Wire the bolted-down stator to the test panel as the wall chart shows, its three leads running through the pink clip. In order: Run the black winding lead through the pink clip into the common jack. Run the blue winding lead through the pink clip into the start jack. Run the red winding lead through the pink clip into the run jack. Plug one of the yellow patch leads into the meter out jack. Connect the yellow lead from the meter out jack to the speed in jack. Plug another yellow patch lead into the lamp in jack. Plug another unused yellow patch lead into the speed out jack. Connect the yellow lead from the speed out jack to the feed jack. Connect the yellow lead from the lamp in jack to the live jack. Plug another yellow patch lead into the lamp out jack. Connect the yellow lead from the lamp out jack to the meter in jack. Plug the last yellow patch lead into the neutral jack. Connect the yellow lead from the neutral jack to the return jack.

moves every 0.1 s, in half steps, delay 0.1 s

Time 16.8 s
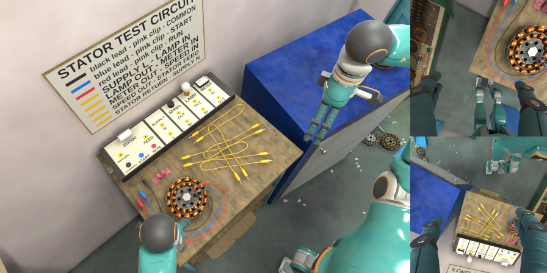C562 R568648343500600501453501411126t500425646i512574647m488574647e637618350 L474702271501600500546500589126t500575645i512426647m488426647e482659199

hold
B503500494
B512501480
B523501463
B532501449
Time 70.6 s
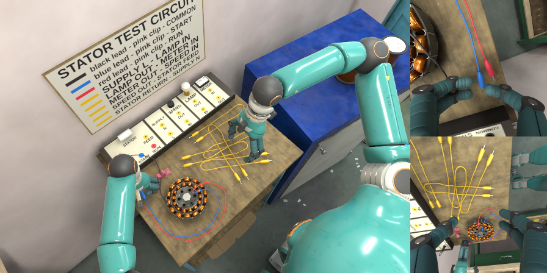C562 R521692343479597486556500417072t500454646i512544646m488544646e601641382 L441730317500600500405500470018t500518629i512483630m488483631e456663244

hold
L500504496496508509500
L499508493493516519500
L502512492491520524500
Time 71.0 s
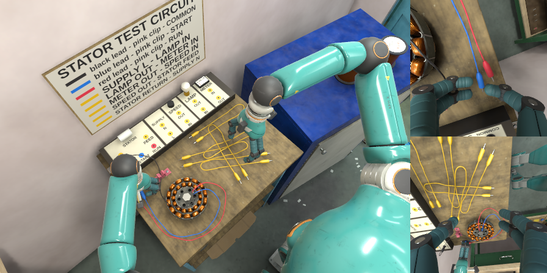C562 R521692343479597486556500417072t500454646i512544646m488544646e601641382 L441731316495600498404495474018t500518629i512484630m488483631e456663244

L500516491491520524500
L500518496494514517500
L501518498
L500516500
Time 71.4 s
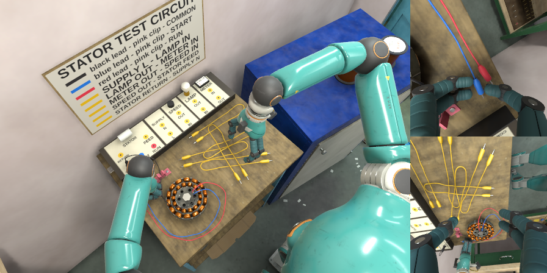C562 R521692343479597486556500417072t500454646i512544646m488544646e601641382 L441734315481598495403480486018t500518629i512484630m488483631e457662245

L500510500
L500506500
hold
hold
Lt500496500i500504500m500503501
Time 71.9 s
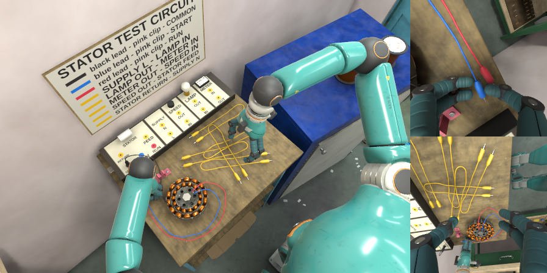C562 R521692343479597486556500417072t500454646i512544646m488544646e601640382 L441736315481598495403480486017t500518629i512484630m488484630e457663245

Lt500495500m500504501
Li500505500
L498502499t500496500i500505500m500504500
Lt500502500i500500501m500504500
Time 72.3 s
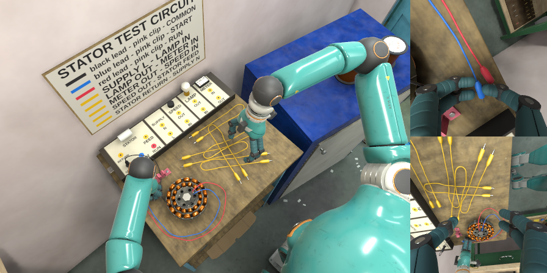C562 R521692343479597486556500417072t500454646i512544646m488544646e601641382 L441736315481598495403480486009t500514629i512488630m488488630e457663245

Li500499500m500504500
Lm500504500
Lt500501500m500504500
Lm500504500
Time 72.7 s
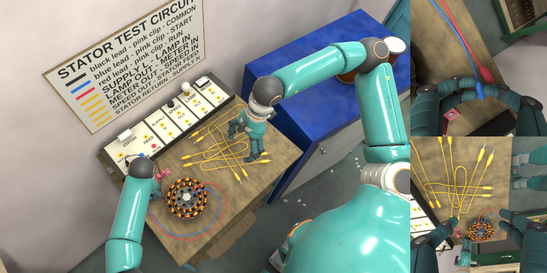C562 R521692343479597486556500417072t500454646i512544646m488544646e601641382 L441736315481598495403480486008t500516629i512488630m488492630e457663245

Lm500504500
Lt500499500m500499500
Lt500491496i500506498m500505497
Lt500484491i500511494m500510493
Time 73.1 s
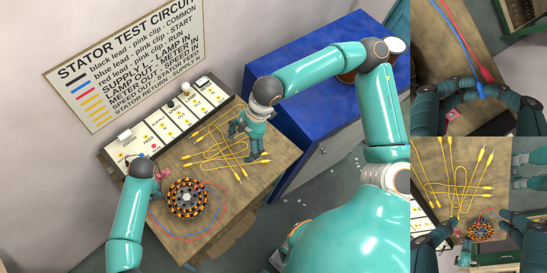C562 R521692343479597486556500417072t500454646i512544646m488544646e601641382 L441736315481598495403480486008t500515630i512488630m488494631e457663245

Lt500480486i500515491m500516489
Lt500480486i500514492
L500496500m500517489
L500490500
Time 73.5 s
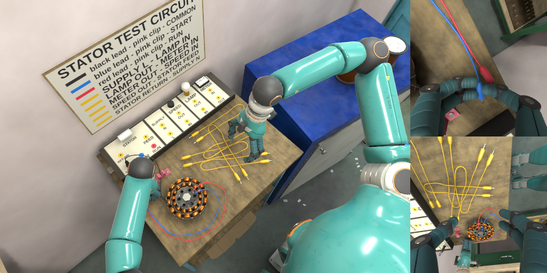C562 R521692343479597486556500417072t500454646i512544646m488544646e601641382 L441736315481598495403480486004t500513630i512491629m488493631e457663245

L500476500t500480485i500514491
L500464500
L500464500
L500474500
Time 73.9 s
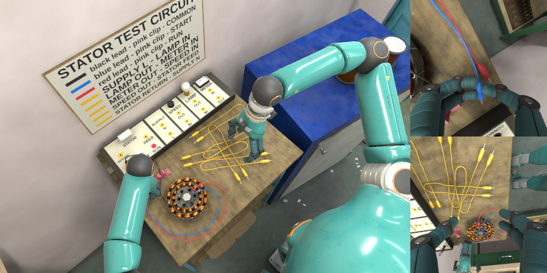C562 R521692343479597486556500417072t500454646i512544646m488544646e601641382 L441730315481598495403480486003t500512630i512491630m488493631e457661244

L500486500
hold
hold
L504498506501496498500
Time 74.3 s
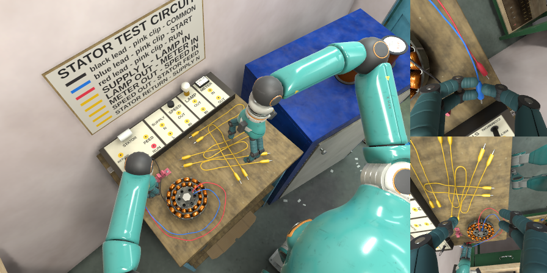C562 R521692343479597486556500417072t500454646i512544646m488544646e601641382 L441728315481598495403480486003t500512630i512491630m488493631e457659244

L509496513504490497500
L516494523506482496500
L523494531510474494500
L532492540512464493500
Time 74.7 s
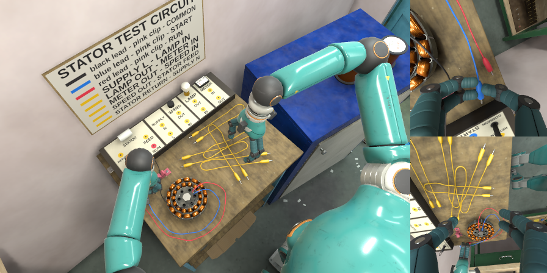C562 R521692343479597486556500417072t500454646i512544646m488544646e601641382 L443727318484599496404483476003t500512630i512491630m488493631e458659246

L536490546515460492500
L533490551516460490500e511496528
L525494550513462491500
L516500545511470492500
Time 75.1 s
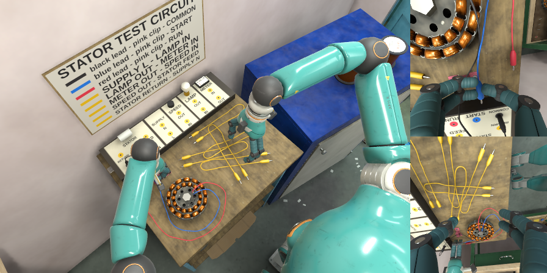C562 R521692343479597486556500417072t500454646i512544646m488544646e601641382 L450725329490599503415493447003t500512630i512491630m488493631e460659252

L505504540509480495500
L495508533506486496500
L488510525
L489510519
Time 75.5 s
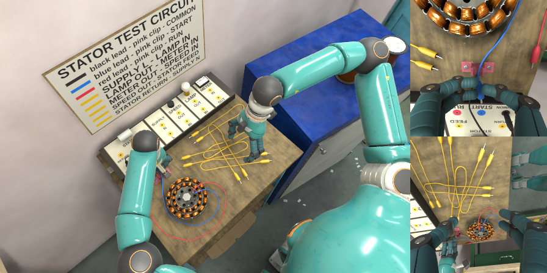C562 R521692343479597486556500417072t500454646i512544646m488544646e601641382 L451726337493600507424499435003t500512630i512491630m488493631e462661258

L490506511
hold
hold
L500500500
hold
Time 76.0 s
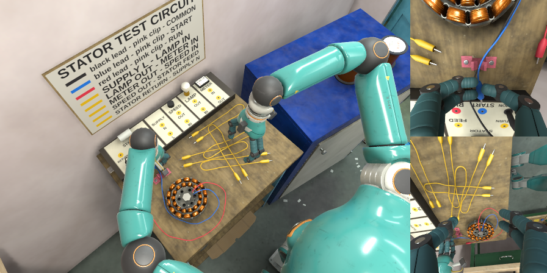C562 R521692343479597486556500417072t500454646i512544646m488544646e601641382 L449727339493600507424500435003t500512630i512491630m488493631e463663261

L500502500498498499500
L498506499495492493500
L498512499491488487500
L497518501494488490500
L496522500498492499500
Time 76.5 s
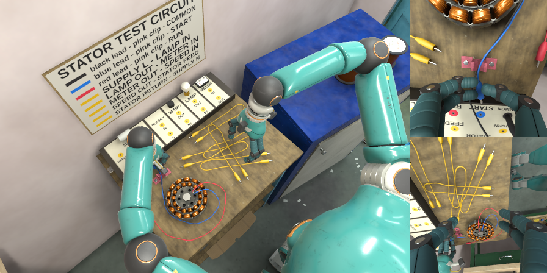C562 R521692343479597486556500417072t500454646i512544646m488544646e601641382 L449729339498600503427501432003t500512630i512491630m488493631e464664264

L496522500504496506500
L498520499507498512500
L500518500509500513500
L502518501507500512500
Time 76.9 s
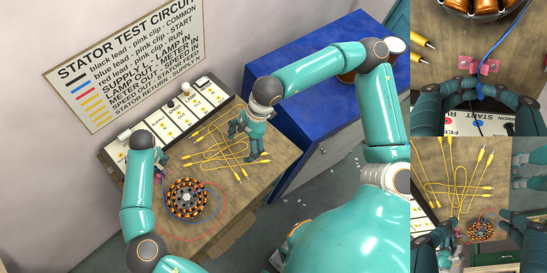C562 R521692343479597486556500417072t500454646i512544646m488544646e601641382 L448733339495600505430500429003t500512630i512491630m488493631e464666263

L500512500505500509500
L498506499
L494500495
L491498491
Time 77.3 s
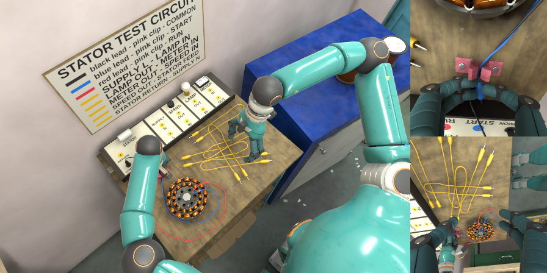C562 R521692343479597486556500417072t500454646i512544646m488544646e601641382 L448736339488599508430498429003t500512630i512491630m488493631e462666260

L489498490
L491498491
L495500496
L498500499
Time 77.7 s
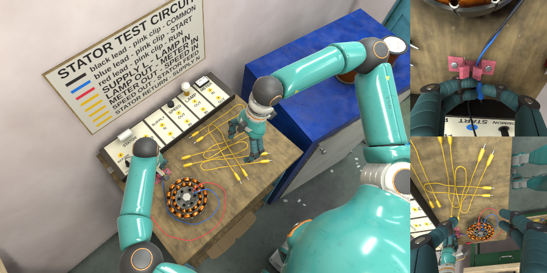C562 R521692343479597486556500417072t500454646i512544646m488544646e601641382 L446735337488599509430498429003t500512630i512491630m488492631e461666258

hold
hold
L495498496500496500500
L489494490499488497500
L482484482498476495500
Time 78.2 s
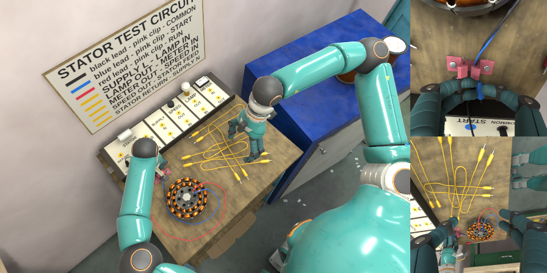C562 R521692343479597486556500417072t500454646i512544646m488544646e601641382 L446735337488599508431498428003t500512630i512491630m488492631e461666258

L475474479499466493500
L476462482499458493500i500515491m500519488
L480450486502454492500
L486440493511460485500
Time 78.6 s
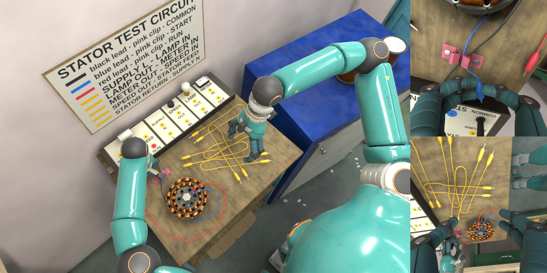C562 R521692343479597486556500417072t500454646i512544646m488544646e601641382 L441730333491599505450500413003t500512630i512491630m488493631e461663257

L487436498520470476500
L489440504530484470500
L491450509539498465500
L490464515544506463500
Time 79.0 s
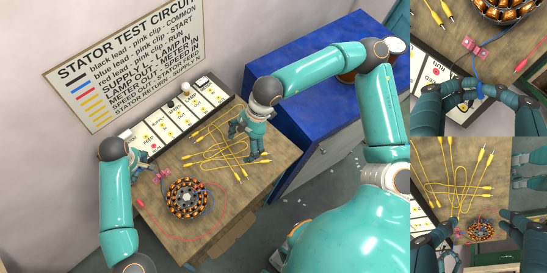C562 R521692343479597486556500417072t500454646i512544646m488544646e601641382 L439717333505598518472519406003t500512630i512492630m488493632e459661251

L490476522547510467500
L490488526550510471500
L490496526551506473500
L490502526549498472500
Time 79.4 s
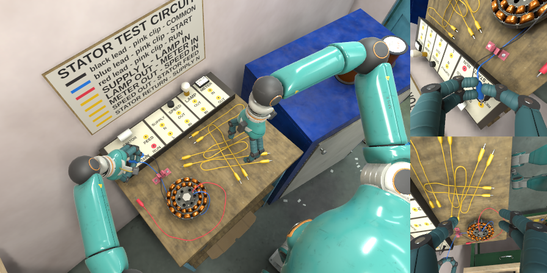C562 R521692343479597486556500417072t500454646i512544646m488544646e601641382 L437710338530582549477556420003t500512630i512492630m488493632e456668244

L491502529546492469500
L493504528536484462500
L495506524527478457500
L496504518518474453500
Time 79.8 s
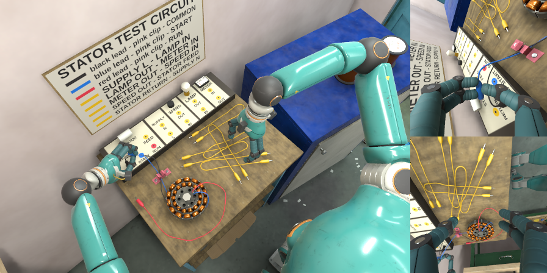C562 R521692343479597486556500417072t500454646i512544646m488544646e601641382 L436710344542553574498582442003t500512630i512492630m488493632e455681241

L498504514508474451500
L499502511503476448500
L500504509499478446500
L499504506495478446500
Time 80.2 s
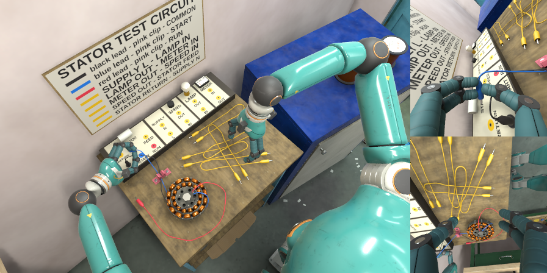C562 R521692343479597486556500417072t500454646i512544646m488544646e601641382 L435710348542531585538579452003t500512630i512492630m488493632e455690238

L499502506495480446500
L498502504493482446500
L498502504493484446500
L501504503492486447500
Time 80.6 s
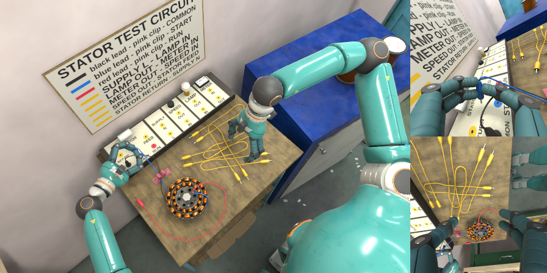C562 R521692343479597486556500417072t500454646i512544646m488544646e601641382 L435711349539518590573554458003t500512630i512492630m488493632e455694236

L503506504492488452500
L506514505493490463500
L509520509496494476500
L511522510497498488500
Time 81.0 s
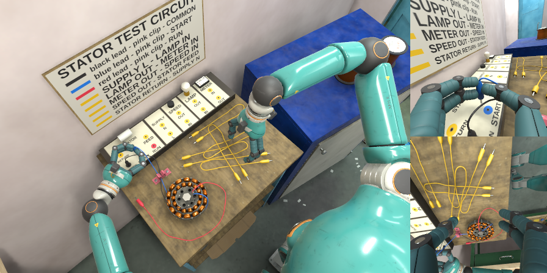C562 R521692343479597486556500417072t500454646i512544646m488544646e601641382 L435712350535511593590523464003t500512630i512492630m488493632e456697234

L507520508
hold
hold
hold
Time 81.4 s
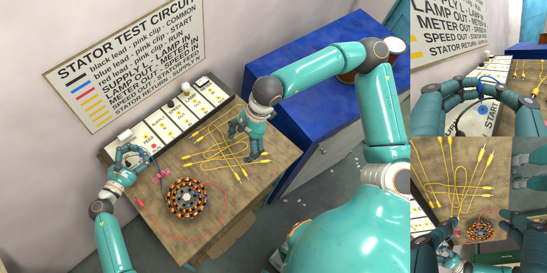C562 R521692343479597486556500417072t500454646i512544646m488544646e601641382 L437716352534510593592517464003t500512630i512492630m488493632e456699235

hold
L500506500504500495500
L500512500508500493500
L501516498509500495500
L499516497506500496500
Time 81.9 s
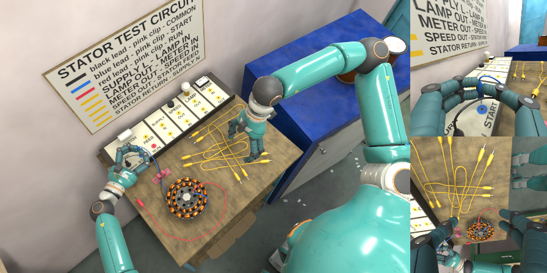C562 R521692343479597486556500417072t500454646i512544646m488544646e601641382 L437717352535506594592516465003t500512630i512492630m488493632e458703236

L500516500504500497500
L500516500
L500512500
L500516500
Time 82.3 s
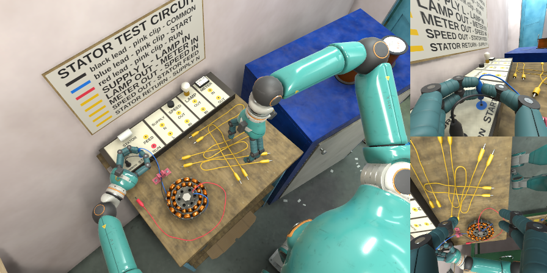C562 R521692343479597486556500417072t500454646i512544646m488544646e601641382 L437719352535502594593515465003t500512630i512492630m488493632e458705236

hold
hold
L500510500
L500504500
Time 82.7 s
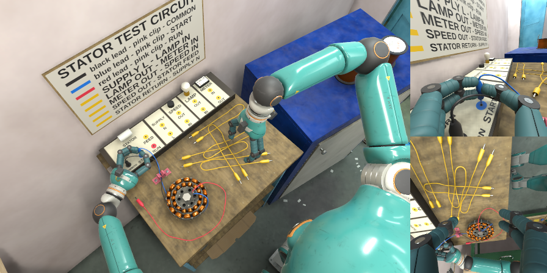C562 R521692343479597486556500417072t500454646i512544646m488544646e601641382 L437719352535502594593515466003t500512630i512492631m488493632e459705237

L500496500
L500488500
L500482500
L500484500
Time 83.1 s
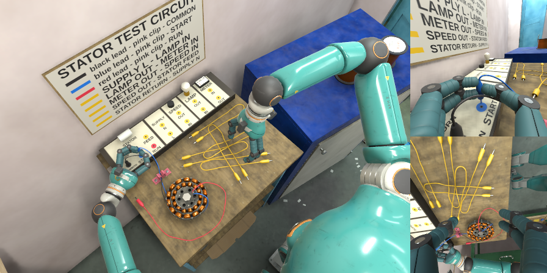C562 R521692343479597486556500417072t500454646i512544646m488544646e601641382 L437718352535503594593515465003t500512630i512492630m488493632e458704236

L500490500
hold
hold
L499502497
L498506495
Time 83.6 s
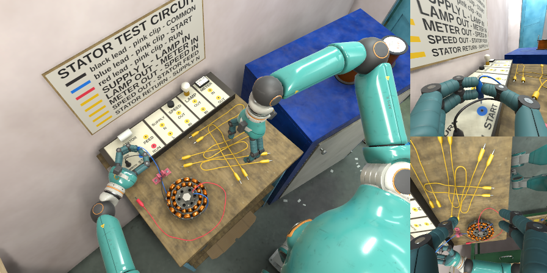C562 R521692343479597486556500417072t500454646i512544646m488544646e601641382 L437716351535503594593515465003t500512630i512492630m488493632e458703235

L498510495501500503500
L499512497
L500514500
L500514500
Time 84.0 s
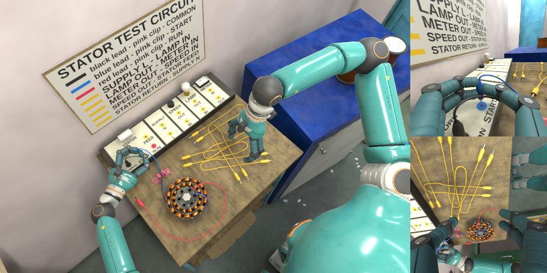C562 R521692343479597486556500417072t500454646i512544646m488544646e601641382 L436718351535503594592517465003t500512630i512492630m488493632e458704235

L500512500
L500508500
hold
L500504500
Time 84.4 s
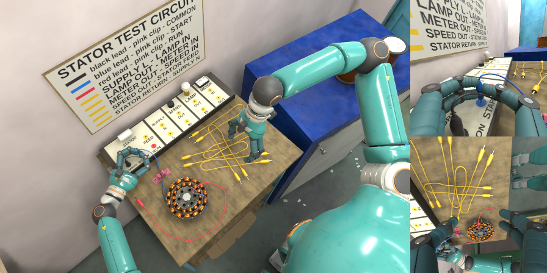C562 R521692343479597486556500417072t500454646i512544646m488544646e601641382 L437720351535503594592517465003t500512630i512492630m488493632e458705236

hold
hold
L499508497
L499512497
L499518497
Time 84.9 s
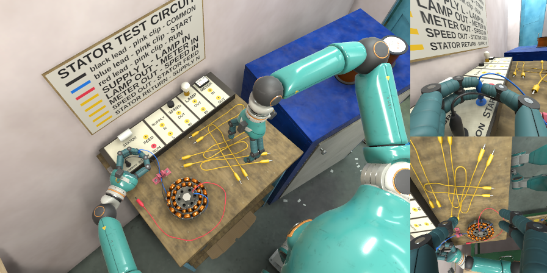C562 R521692343479597486556500417072t500454646i512544646m488544646e601641382 L436720351535502594592517465003t500512630i512492630m488493632e458705236

L499524497
L499526497
L497532496
L497536496
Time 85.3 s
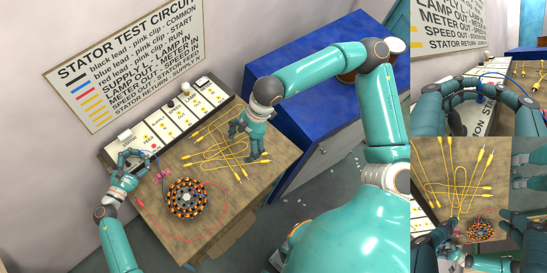C562 R521692343479597486556500417072t500454646i512544646m488544646e601641382 L437722351535501594592517465003t500512630i512492631m488493632e459706237

L497538496
Lt500479484i500516489m500520487
L497526496
L497516496
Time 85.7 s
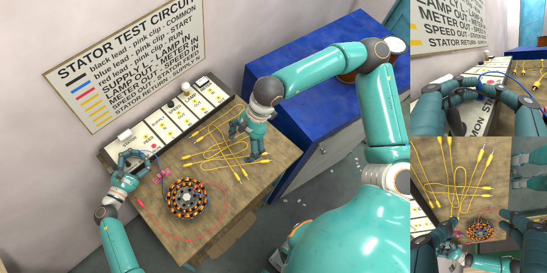C562 R521692343479597486556500417072t500454646i512544646m488544646e601641382 L437723351535501594592517465003t500512630i512491631m488492632e459707238

L497502496
L497498496
L497494496
L499496497
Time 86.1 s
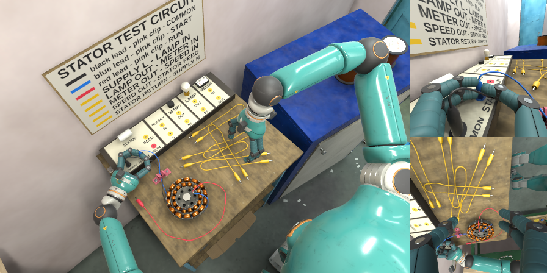C562 R521692343479597486556500417072t500454646i512544646m488544646e601641382 L436723351535503594592516465003t500512631i512492631m488493632e459706236

L499498497
hold
hold
R514498502t500506493i500491489m500491489 L499500497t500481486i500513491m500517488
R531494508t500510488i500488484m500488484 L499502497t500493494i500503495m500505494
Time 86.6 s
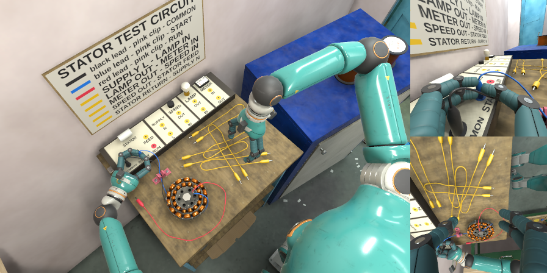C562 R521692343479597486556500417072t500455646i512544646m488544646e601641382 L436723351535503594592517465003t500512631i512492631m488493632e459706236

R555488515t500512485i500489486m500489486 Lt500506499i500490499m500490498
R577486519t500510490i500490493m500490493 Lt500512499i500486500m500486498
R593488524t500507494i500491498m500491498 L497498496t500513500i500485501m500484499
R598490527i500494499m500494499 L500492500t500508500i500492501m500490500
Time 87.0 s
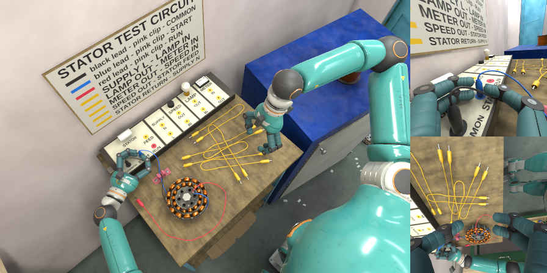C562 R537689348479597486556501417040t500470630i512527631m488527631e619642383 L436723350535503594592517465024t500521630i512480630m488481630e459706236

R600490528t500503499i500495499m500495499 L499486497m500496500
R601490526t500505501 L497478492m500500501
R601492526t500501500i500497500m500497500 L493466481
R598492527t500505498i500494498m500494498 L490456471t500499500
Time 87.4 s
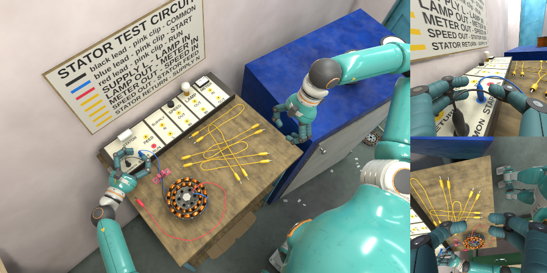C562 R557687353479597486556500417032t500474630i512523630m488523630e637646381 L436719349535503594592517465030t500524629i512477631m488477630e458705234

R600492528t500501499i500499500m500499500 L488454465499502506500
R598492527t500507497i500496498m500496498 L489456464499506517500
R598490527t500500501i500503501m500503501e584540449 L491462469497512530500
R598488527e575546449 L494472475494516541500
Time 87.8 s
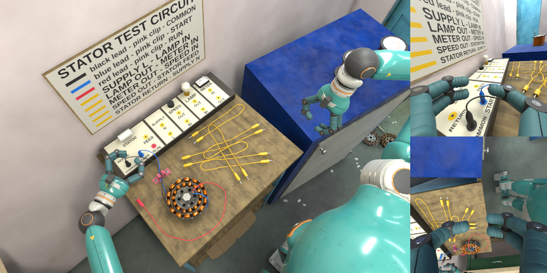C562 R579686359479597486556500417024t500478628i512519629m488519629e659652371 L433709341537507593589524463029t500523629i512477631m488478631e455698227

R594488527t500498502e564544451 L501480480493518548500
R584486524e550536455 L501480479491520551500
R562488519 L505488476487522551500
R539490512 L504488473485524550500
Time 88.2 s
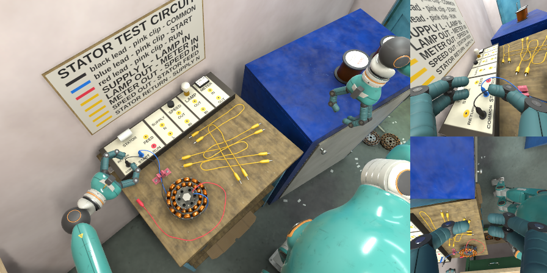C562 R599683364479597486556500417028t500476629i512522630m488522630e675663358 L434705336544530585566553447029t500523629i512477631m488478631e453686227

R519494507 L506490469486526549500
L507492466484526548500
L508496464482526547500
R498500499502500501500 L508496464482526547500
